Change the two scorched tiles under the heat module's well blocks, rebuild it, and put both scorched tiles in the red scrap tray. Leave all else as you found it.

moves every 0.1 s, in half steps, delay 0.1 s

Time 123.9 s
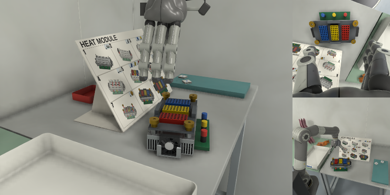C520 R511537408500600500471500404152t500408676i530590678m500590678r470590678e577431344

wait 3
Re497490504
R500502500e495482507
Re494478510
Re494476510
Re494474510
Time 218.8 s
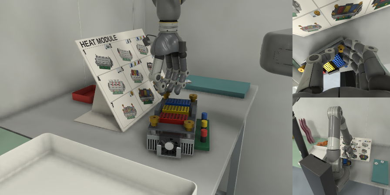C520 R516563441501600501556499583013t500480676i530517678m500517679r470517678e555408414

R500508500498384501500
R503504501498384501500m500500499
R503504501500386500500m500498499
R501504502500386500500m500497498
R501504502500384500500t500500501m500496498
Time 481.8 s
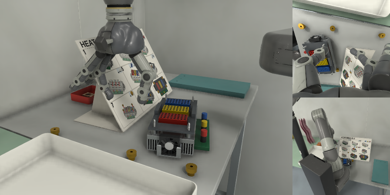C520 R479552395501600500409501542062t500449676i530625657m500535678r470625657e545413379

R396500503499530503500t500512500m500494500
R399500517499534503500t500512500
R402500532501538502500t500512500
R403504542501542502500t500504499m500493498r500499500e444566504
R407512547499542503500t500513497i500496503m500478493r500497503e443574511
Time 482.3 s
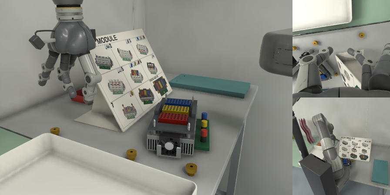C520 R451553401501600500429501570041t500465676i530625657m500528678r470624657e529429377

R415532545499540503500t500503499i500499500m500497499r500500499
R425552542499536503500t500512497i500496503m500489496r500500499
R445574532500526504500t500499501i500503498m500513503r500503497
R463586521502516504500m500510503
R482574509501508502500
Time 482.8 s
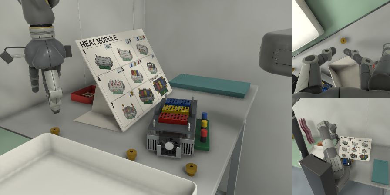C520 R433568410501600500452500588030t500471675i530624657m500524677r470624657e515454383

R494556505499504503500
R499530503
Rm500501500
hold
hold
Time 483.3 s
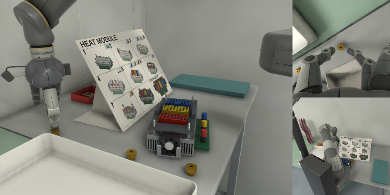C520 R432576410500600500453500589036t500469675i530625657m500529678r470625657e514459384

hold
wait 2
R501520502
R503538501
R502540499
R500526500
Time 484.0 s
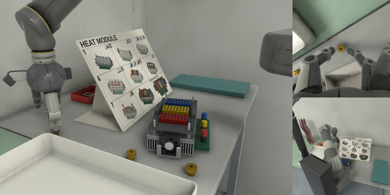C520 R432581410500600500453500589037t500469675i530625657m500529678r470625657e513462384

R501514502
R500504500
hold
hold
hold
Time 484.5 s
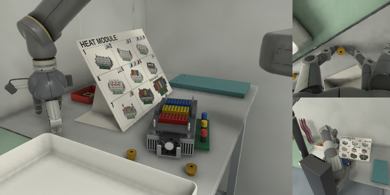C520 R432584410500600500453500588037t500469675i530625657m500529678r470625657e512463384

hold
Rt500507500m500491500
Rt500511500m500488500
Rt500511500
Rt500503499i500499500m500495498r500499501
Rt500506498i500496503m500490496r500494505
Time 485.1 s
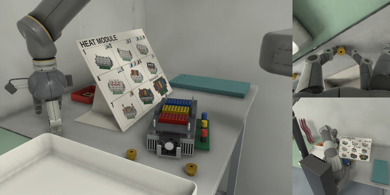C520 R432584410500600500453500588021t500477676i530624658m500521679r470624657e512463384

Rt500509496i500493506m500483493r500493506
R500496500t500510496i500493506r500492506
R500486500t500511497i500494504m500484494r500492506
R501478502t500511497i500495504m500484494r500492506
R501474502i500496503r500492505
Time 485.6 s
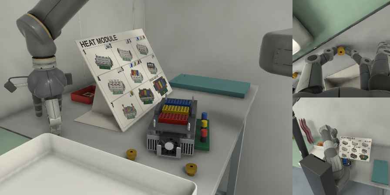C520 R432582410500600500453500589019t500477675i530611668m500519678r470613666e513461384

R500480500i500493504r500492505
Ri500496502r500492505
Ri500498501r500492505
Ri500495502r500492505
Ri500494503r500492504
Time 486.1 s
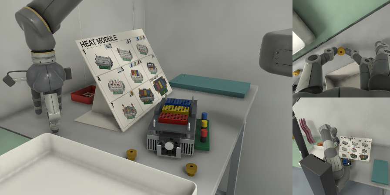C520 R432579410500600500453500588019t500477675i530606671m500519678r470601673e513460384

R501486502
R501464502i500494503
R503436501i500494503r500497501
R504414500500502500500
R503400501
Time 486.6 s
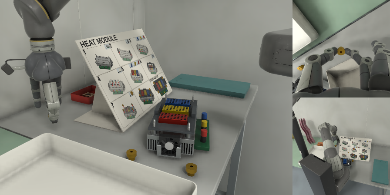C520 R432566410500600500454500589019t500477675i530596676m500519678r470595676e516452384

R505394502500502500500e524446490
R509394504499504498500
R513396507501506497500
R515396508501508497500
R520396508499510498500
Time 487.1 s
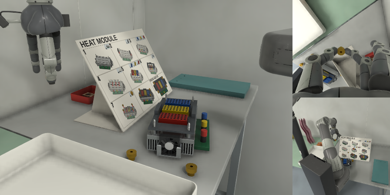C520 R435538412500600500458500591019t500477675i530595676m500519678r470594676e524436382

R526398512499514498500
R531400518499518498500
R541406524499524498500
R555414528501530497500
R568432533501536497500e550448488
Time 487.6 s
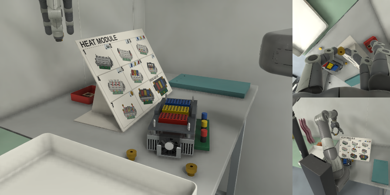C520 R445512417499600500477500597019t500477675i530595676m500519678r470594676e536421382

R581456540499544498500e554450486
R591478543499548498500
R597492545501550497500
R599496540501552497500
R600498535501554497500
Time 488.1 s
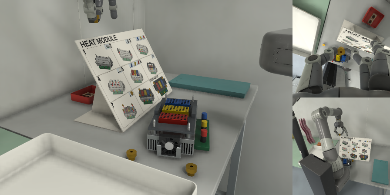C520 R469505428499600500522500598019t500477675i530595676m500519678r470594676e551408380

R601500532501554497500
R604500528501554497500
R605500521499552498500
R606500514500552500500e576466500
R599500510501550497500e576470504
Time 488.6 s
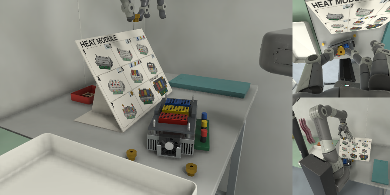C520 R497505435499600499566501575019t500477675i530595676m500519678r470594676e571398381

R588502505501542497500e574474514
R578502503501538497500e575476525
R564508503501532497500e565482530
R550516502501524497500e552488536
R540520500501520497500e554490553
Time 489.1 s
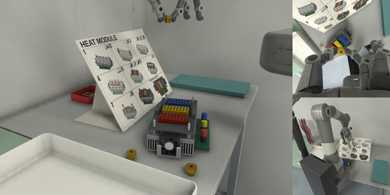C520 R517508436499600500587501549019t500477675i530595676m500519678r470594676e590392389

R538520501501520497500e566494581
R541522502499520498500e566500586
R547544501500522500500e532500537
R551568499500524500500e489498479
R543580496502522499500e443500439
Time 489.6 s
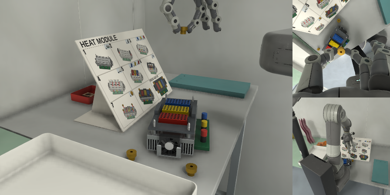C520 R529519436500600500595500530019t500477675i530595676m500519678r470594676e600391401

R531582500502516499500e417506434
R523584502500512500500
R519590502500508500500
R514594502501506502500
R510598502501504502500
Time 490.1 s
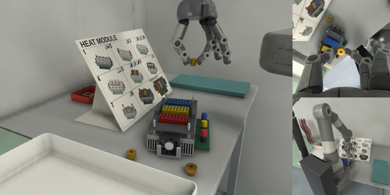C520 R536543436501600500598499519019t500477676i530595676m500519678r470594676e572396388

R505590502
R501570502
R500546500501500502500
R499520498
hold
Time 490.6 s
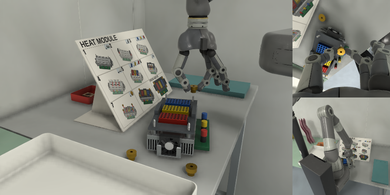C520 R537560437501600500598499518019t500477676i530595676m500519678r470594676e556404393

hold
hold
hold
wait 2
R503508501
R503516501
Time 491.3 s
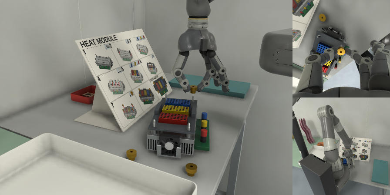C520 R536560436500600500598500518019t500477676i530595676m500519678r470594676e555404394

R503518501498500501500
R500512500
R500506500
hold
hold
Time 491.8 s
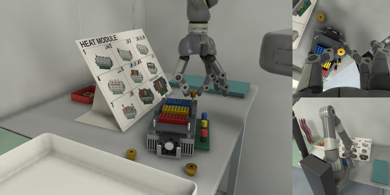C520 R537564437500600500598500518019t500477676i530595676m500519678r470594676e553406396

hold
R500510500
R500518500500508500500
R500514500500546500500
R500504500500584500500
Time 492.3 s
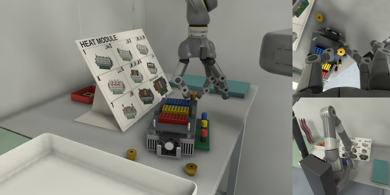C520 R537567437500600500600500503019t500478675i530595676m500519678r470594676e550408396

R501500497500600500500
R499500498500604500500
R500500500500604500500t500511496i500499500m500485495
R501500497502596499500
R499500498502558499500
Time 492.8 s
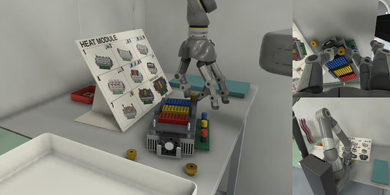C520 R537566436500600500559500419019t500478676i530594676m500519678r470594676e544413384

R500500500500520500500
hold
hold
Rt500508497m500488496
Rt500503499m500496499
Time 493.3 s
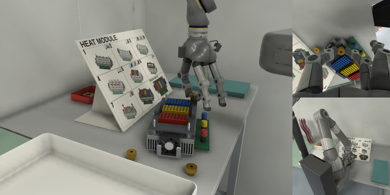C520 R537566436500600500552500414019t500477675i530594676m500520678r470594676e543414383

Rt500499500m500501500
Rt500498500m500502500
Rt500497500m500503500
Rt500496500m500504500
Rt500492500i500514493m500507500r500514493
Rt500495500i500520489r500520489
Ri500522486r500522486
Rt500499500i500516489r500516489
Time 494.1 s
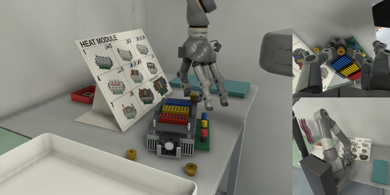C520 R537566436500600500552500415035t500470676i530609669m500528678r470609669e543414383

Ri500512491r500512491
Rr500508494
Ri500504497
hold
hold
hold
